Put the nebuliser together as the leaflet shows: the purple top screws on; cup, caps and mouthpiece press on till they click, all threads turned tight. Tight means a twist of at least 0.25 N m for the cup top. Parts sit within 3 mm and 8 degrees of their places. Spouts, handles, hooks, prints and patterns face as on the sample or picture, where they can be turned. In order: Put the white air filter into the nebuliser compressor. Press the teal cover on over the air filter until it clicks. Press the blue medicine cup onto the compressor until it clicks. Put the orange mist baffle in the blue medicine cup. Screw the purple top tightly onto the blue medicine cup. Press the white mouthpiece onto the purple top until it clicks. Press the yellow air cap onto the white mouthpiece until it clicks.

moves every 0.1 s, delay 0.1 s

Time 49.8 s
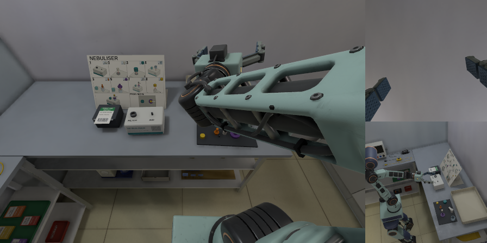C549 R533554369537507593409524534138e539503237 E501549

hold
E509500
E533500
E566500
E598500
E621500
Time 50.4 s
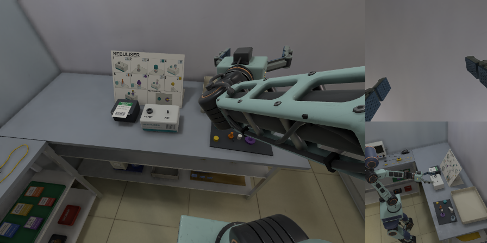C549 R549554364548507588414524545138e540503232 E508549

E631500
E624500
E603500
E569500
hold
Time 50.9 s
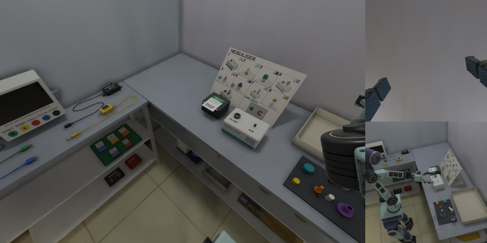C549 R623554301593507537463524590138e531503205 E548549

hold
hold
hold
hold
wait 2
Re504500498
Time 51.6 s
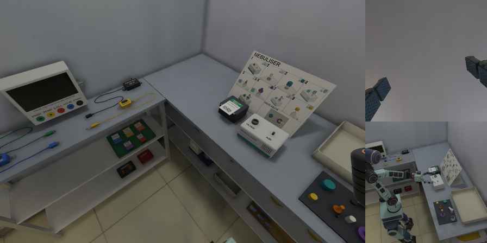C549 R628554290595507529470524592138e529503203 E553549

Re510500495
Re514500494
Re515500494
Re515500494
Re515500495
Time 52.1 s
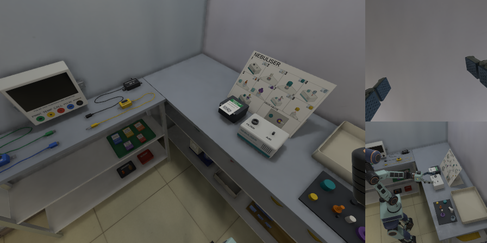C549 R628554290595507529470524592138e534503200 E553549

Re515501495
Re516501495
Re517502494
Re517502494
Re517502495
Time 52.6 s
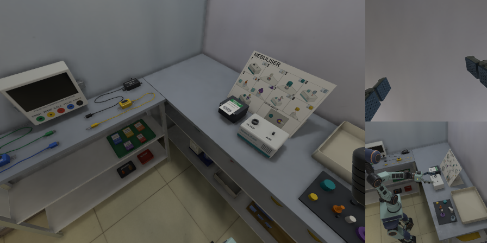C549 R628554290595506529470524592138e543503197 E553549

Re519503495
Re520504495
Re520504495
Re521504495
Re523506496
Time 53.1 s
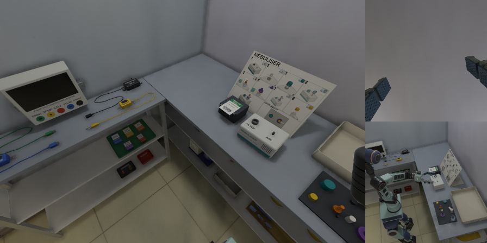C549 R628554290595506529470524592138e554505194 E553549

R500501501500500500460e524507496
R502503503498498500460e514504498
R504505505495497501460e501500499
R505508508492495501460
R507511512489493501460
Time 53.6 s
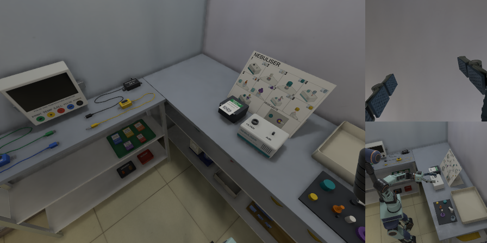C549 R629556292594509532467528590111e562507192 E553549

R509517514485491501460
R510522516482488502460
R509526516480487503465e501501500
R509528515479486502500e501499503
R507530514479486502500e498498506
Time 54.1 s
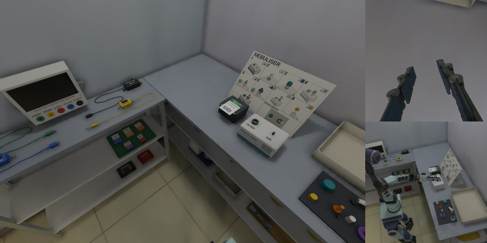C549 R634565299588522543452550572045e561507193 E553549

R505531511480487503500e495496510
R505532508480487503500e493495513
R504533505479486502500e491493518
R503533502479486502500e488492523
R503534500479487503500e484492531
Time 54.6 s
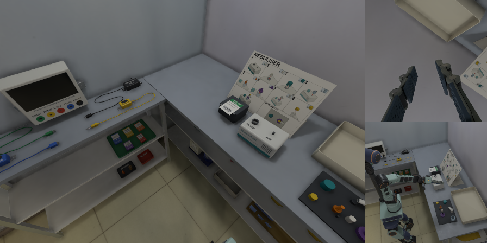C549 R638583305574544551436570532040e558504201 E553549

R503534498480487503500e482492539
R502534496480487502500e479494546
R502534492479487502500
R502535491479487502500
R503533490479487502500
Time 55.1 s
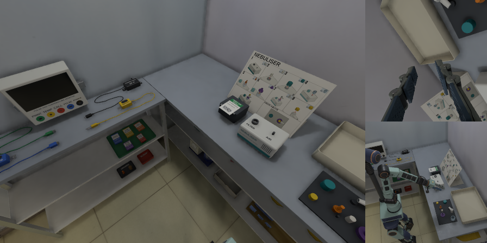C549 R639603302558568544431570482040e548501223 E553549

R503532488479487502500
R502532486479487502500e491514557
R503531484479487502500e496517553
R504530484479487502500e500519547
R504529483479488503500e503520542
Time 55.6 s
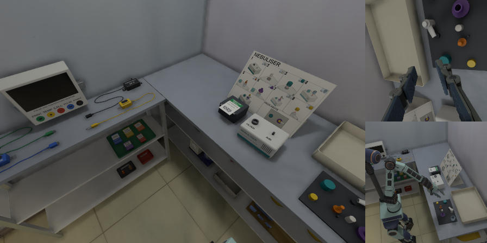C549 R641621295546585526439552440040e543507253 E553549

R505527483479488502500e504522540
R505526484479487502500e505524538
R505526485479487502500e506526537
R506526487480488502500e505528536
R506526491482489501500e505528532
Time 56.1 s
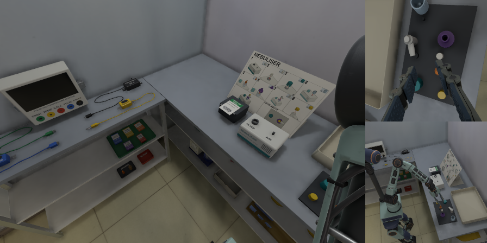C549 R644637286539592500456519412040e545519275 E553549

R505524495485490501500e504527527
R504519497490494501500
R502513500496497500500
R501507501499499500500
R500502500
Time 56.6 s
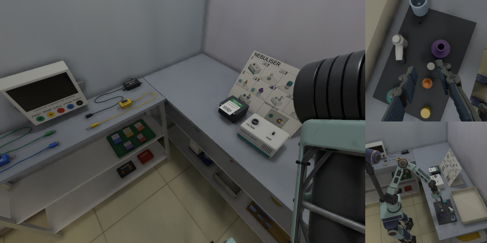C549 R646647284539591487468500405040e548531288 E553549

R500500500500500500500
hold
hold
E487500
E461500
E427500
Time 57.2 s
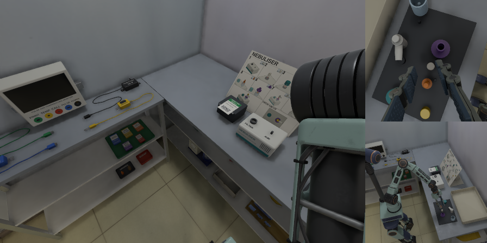C549 R645647288539591488470500404040e547532290 E551549

E396500
E376500
E370500
E379500
E403500
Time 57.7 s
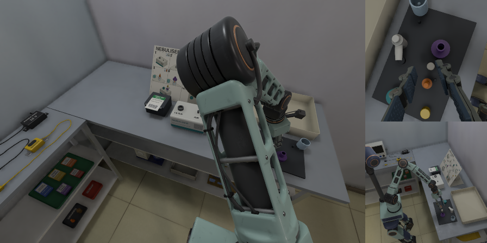C549 R588647359539591512528500404040e506532306 E517549

E438500
hold
hold
hold
hold
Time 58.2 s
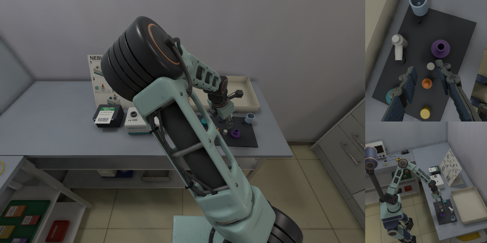C549 R549647379534591522554500416040e484532306 E501549

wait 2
R501503500
R502508499500499500500
R504515499500497500500
R505520499499497501500
R505523499499497501500
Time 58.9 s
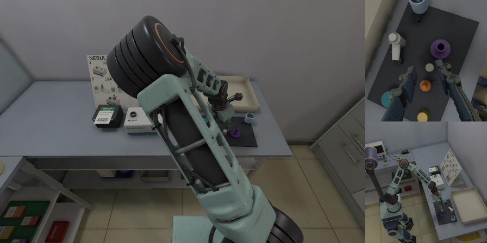C549 R550652379534591522556500417040e486532308 E501549

R505522501500497501500
R503517501500497501500
R502510501
hold
R500501500
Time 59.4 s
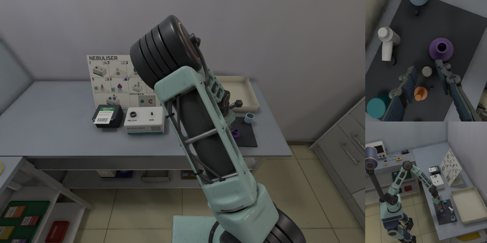C549 R552661379531592523560500420040e492534314 E501549

hold
hold
R500500500500500500476
hold
hold
hold
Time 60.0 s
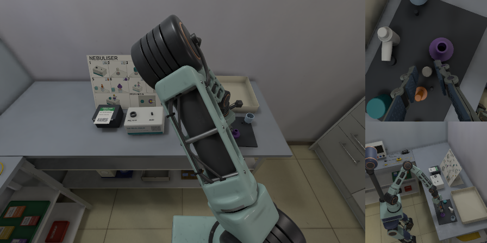C549 R552661379531592523560500420030e493534315 E501549

hold
hold
R500500500500500500495
hold
hold
hold
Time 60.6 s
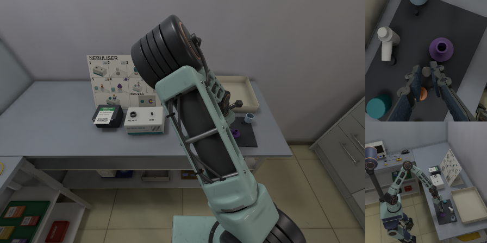C549 R552661379531592523560500420019e493534315 E501549

hold
R500494500
R499487500500501501500
R496477500503509504500
R492470501506518507500
R481469502508527510500
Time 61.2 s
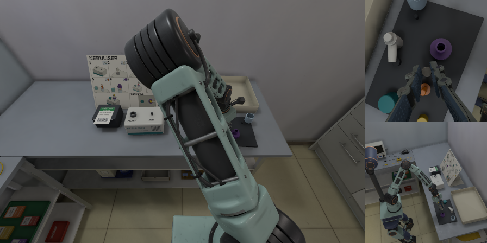C549 R551654379529593523552505415019e492531311 E501549

R471471505510533512500
R466477505511536512500e470508479
R464482505510537514500e471511482
R464486505510537514500
R466489505509537514500
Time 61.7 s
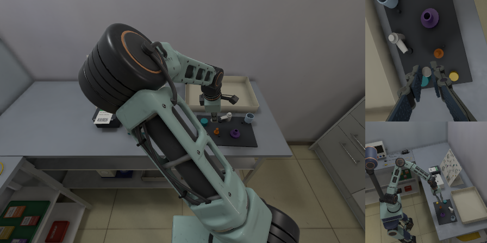C549 R534640381522594524486528405019e479532300 E501549

R467492505508538515500
R468492505508538515500
R469493504507538515500
R469494504506538516500
R470495505505538515500
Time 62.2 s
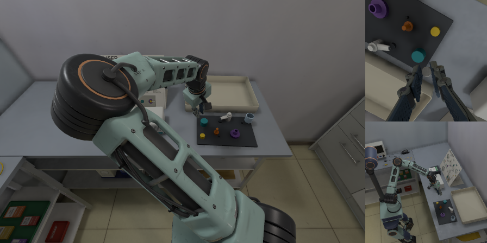C549 R516636384513596526420526445019e469538293 E501549

R470495504505538515500e486513492
R469496504505538515500e487513492
R470496504504538516500e490511494
R470496504502538517500e492510495
R471496504502538516500
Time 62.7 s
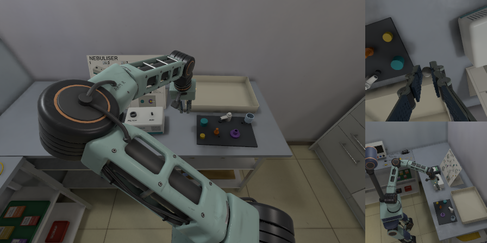C549 R499633386504596528401500515019e462545289 E501549

R470497504501538516500
R469497504500538516500
R470497505500538516500
R469498505499539517500
R468498504498539517500e493510497
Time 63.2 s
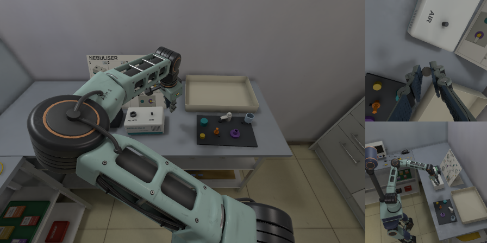C549 R484631388497596529434476571019e458550286 E501549

R468498504498538516500e493510496
R466499504497538517500e495508496
R465499504496538517500e496507497
R465499505496537517500e496507498
R463500505495537517500e496507498
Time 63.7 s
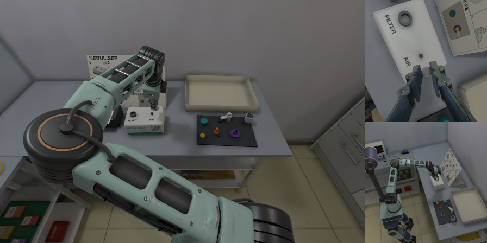C549 R465630390488595530508471595019e454555284 E501549

R460500505494536517500e496508499
R459501506494535517500e496509500
R462503505495530515500
R468503504495524512500
R477504503497516508500
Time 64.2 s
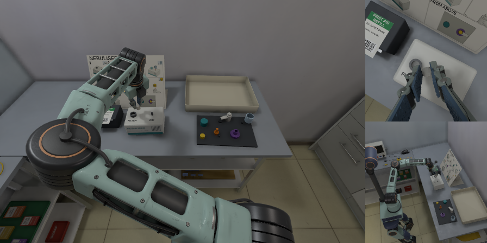C549 R442632393479593531574495567019e452560284 E501549

R486505502498510505500
R493503501
hold
hold
hold
hold
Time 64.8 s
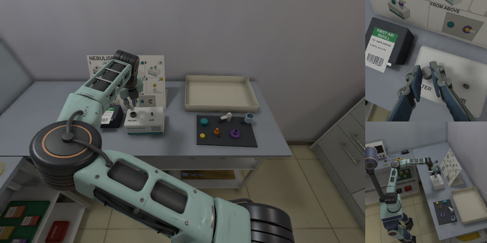C549 R436633394477592531582501557019e452562285 E501549

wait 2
R500501499
R499503498
R499504498
R499504498
R499504498
R500504498
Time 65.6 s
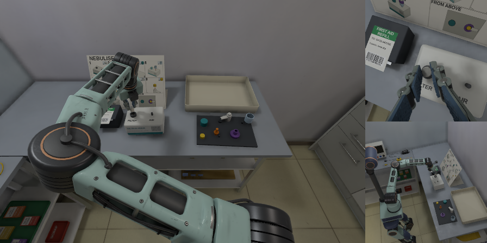C549 R436635393477592531582501557019e451562284 E501549

R500505498
R499505499500500499500
R499504499
R500504500
R501504500
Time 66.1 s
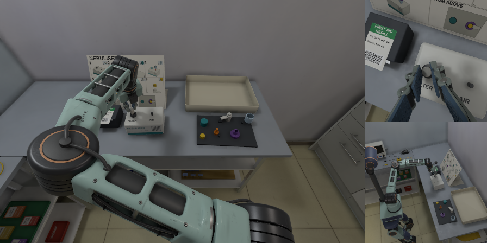C549 R436637392478592531582500557019e451563283 E501549

R500504500
R500504500
R500504500
R500504500
R500503500
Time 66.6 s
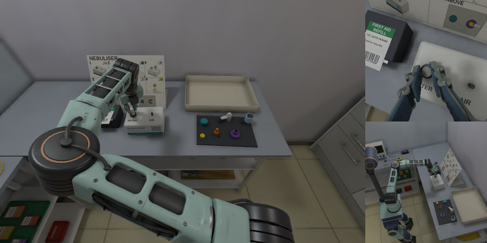C549 R436639392478592531582500557019e451564283 E501549

R500503500
R500504500
R500504500
R500504500
R500503500
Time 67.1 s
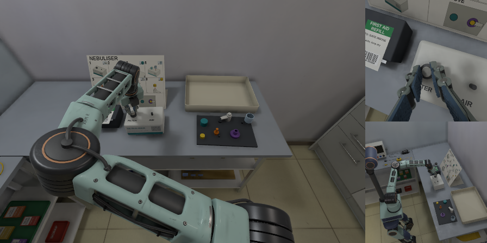C549 R436641392478592531582500557019e450565283 E501549

hold
hold
R500501500500500500517
hold
hold
hold
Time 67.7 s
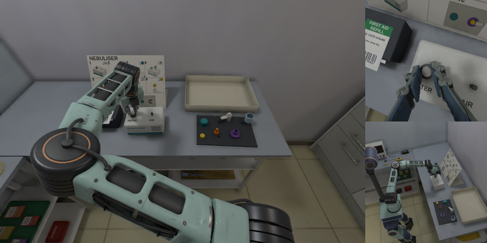C549 R436642392478592531582501557025e450565283 E501549

hold
hold
R500495500e499502497
R501489500500501500500
R509483500500502500500
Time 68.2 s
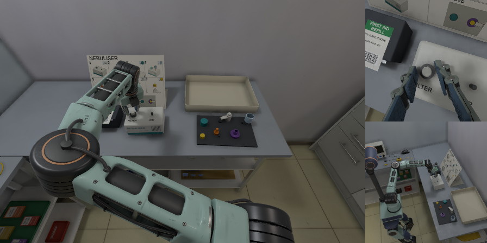C549 R436641392478592531582500557036e450565283 E501549

R521480499500503500523
R537485499500506500500
R550493499500508500500
R558499499499509500500e504493504
R561503499499510499500
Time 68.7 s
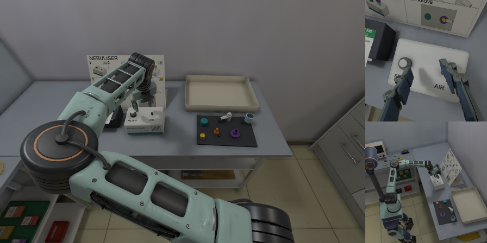C549 R454633392481592534588501548059e452559282 E501549

R561507499500512499500
R560509499500513499500e505498512
R561511499500512499500e505503516
R561512500500512499500e506504519
R561514500501512500500e508504522
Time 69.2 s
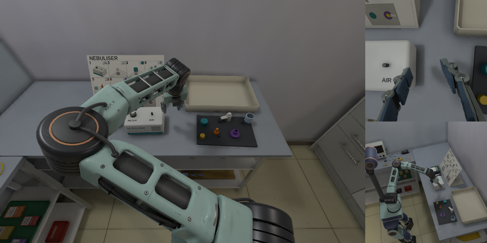C549 R488638391489592537596500528059e455557288 E501549

R559515499501512500500e509505524
R556517500501511499500e511507526
R552518501501509499500e513508527
R543518501501507500500e512509525
R533517501500505500500e510509521
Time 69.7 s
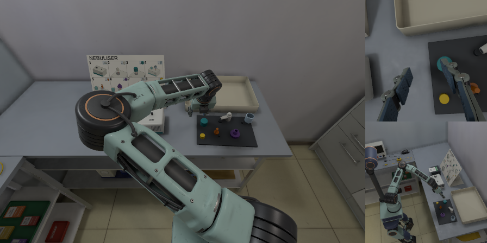C549 R517646391496592540600500510059e461560302 E501549

R520514501500503499500
R509510501
R503505500
hold
hold
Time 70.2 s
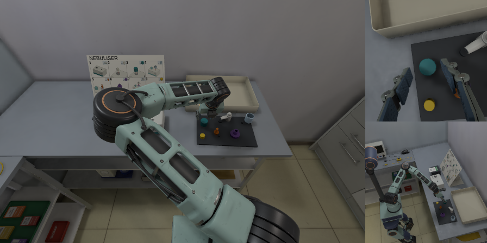C549 R527653392498591540600500505059e464564309 E501549

hold
R500503501
R500506502
R500512503
R500517503
R500519503e499514505
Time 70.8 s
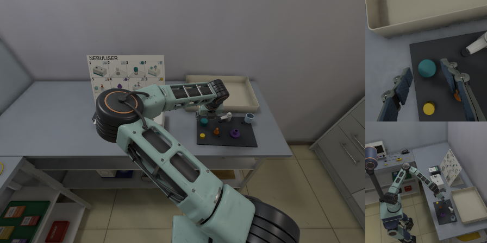C549 R527657393498591540600500505059e465565310 E501549

R500518503
R499513503
R500508502
hold
R500501500
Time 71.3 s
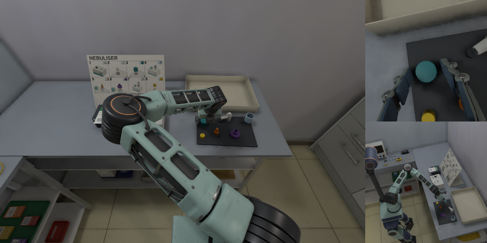C549 R527664394498591540600500505059e465570313 E501549

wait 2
R500500500500500499460
R500500500500500499460
R500500500500500500460
R500500500500500500460
R500500500500500500490
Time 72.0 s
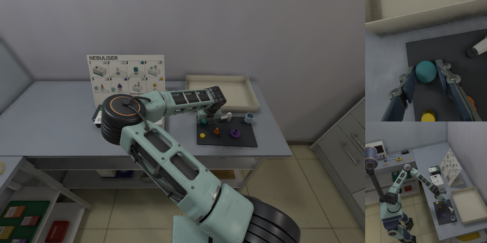C549 R527664394499591540600499505040e465571313 E501549

R500500500500500500490
R500500500500500500490
hold
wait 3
R500494500
R499487500
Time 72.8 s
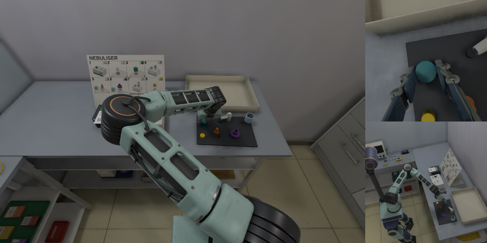C549 R527664394499591540600499505038e465571313 E501549

R495478500499499500500e499488494
R489470500499497500500e497486490
R473466500499495500500e492483481
R457467499498493499500e488483473
R447470499498491499500e486487470
